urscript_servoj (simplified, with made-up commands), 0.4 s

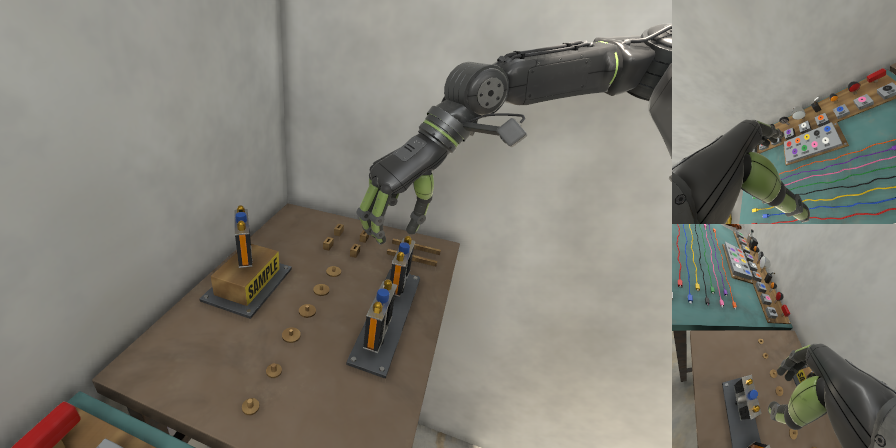R joints 28 109 -27 123 110 -46 -8, 373 -362 242, 1 0 -100, 87 49 0, 40, tips 15 19 124, 24 74 126, 6 74 125, -10 40 66, -22 39 59. L joints 86 54 -43 97 68 -103 31, 511 320 382, 0 0 -100, -100 0 0, 96, tips 15 12 123, 21 -106 124, 4 -106 125, -13 -107 122, -28 -104 102. Torso joints 438. Base. Camera 401 137 547, 11 -85 -52, -99 -14 3
right: servoj([0.4835, 1.9085, -0.4707, 2.1475, 1.9236, -0.7946, -0.1466])
right: rq_move(149)
right: set_thumb([0.015, 0.019, 0.124])
right: set_index([0.024, 0.074, 0.126])
right: set_middle([0.006, 0.074, 0.125])
right: set_ring([-0.010, 0.040, 0.066])
right: set_little([-0.022, 0.039, 0.059])
left: servoj([1.4947, 0.9408, -0.7507, 1.6987, 1.1899, -1.8056, 0.5434])
left: rq_move(0)
left: set_thumb([0.015, 0.012, 0.123])
left: set_index([0.021, -0.106, 0.124])
left: set_middle([0.004, -0.106, 0.125])
left: set_ring([-0.013, -0.107, 0.122])
left: set_little([-0.028, -0.104, 0.102])
set_torso([0.438])
set_base([0.000, 0.000, 0.0000])

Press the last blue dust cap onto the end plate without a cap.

right: servoj([0.6935, 1.9279, -0.4369, 1.9849, 2.2410, -1.1364, -0.5085])
right: set_index([0.024, 0.075, 0.126])
right: set_little([-0.021, 0.039, 0.059])
